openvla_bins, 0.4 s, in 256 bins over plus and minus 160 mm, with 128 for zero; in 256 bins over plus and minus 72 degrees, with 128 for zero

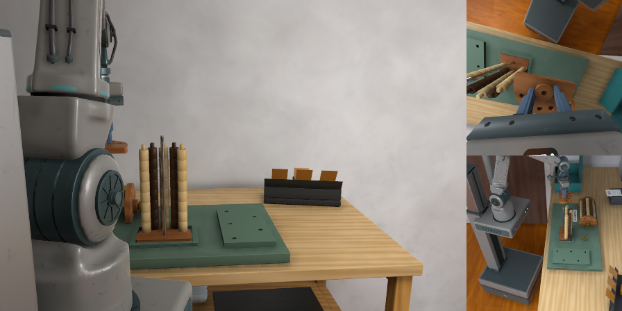R -296 -37 900, -2 98 22, -91 8 -42, 37. Base. Camera 431, 1 -98 -21

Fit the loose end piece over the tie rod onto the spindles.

184 86 144 128 129 128 63 128 128 128
